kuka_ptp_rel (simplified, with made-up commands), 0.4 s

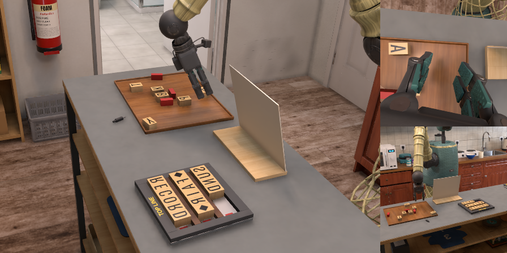R joints 148 20 -29 108 -5 -59 -8, 516 -548 90, -38 18 -91, 40 92 1, 52. Torso joints 586. Base. Camera 1303 589 752, -47 -72 -51, -85 53 4

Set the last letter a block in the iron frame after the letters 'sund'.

PTP_REL {A1 2.44, A2 3.42, A3 -5.59, A4 2.19, A5 -10.55, A6 4.25, A7 -11.98}
